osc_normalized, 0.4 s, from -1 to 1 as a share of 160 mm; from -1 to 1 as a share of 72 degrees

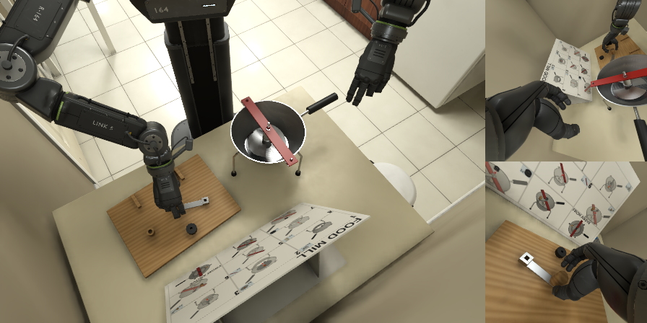R 520 -88 52, 0 -1 -100, 99 12 0, 35, tips 13 15 105, 20 63 106, 5 62 105, -8 34 55, -18 33 50. L 416 348 305, 0 0 -100, -85 53 0, 36, tips 12 -15 105, 20 -64 105, 5 -64 106, -8 -34 56, -18 -33 50. Base. Camera 849 50 857, -47 5 -88, 13 99 -1

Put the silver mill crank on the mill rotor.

[-0.003, 0.001, -0.023, 0.000, 0.000, 0.000, 0.13, 0.000, 0.000, 0.000, 0.000, 0.000, 0.000, 0.000, 0.000, 0.000, 0.000, 0.000, 0.000, 0.000, 0.000, 0.000, 0.000, 0.000, 0.000, 0.000, 0.000, 0.000, 0.10, 0.000, 0.000, 0.000, 0.000, 0.000, 0.000, 0.000, 0.000, 0.000, 0.000, 0.000, 0.000, 0.000, 0.000, 0.000, 0.000, 0.000, 0.000]
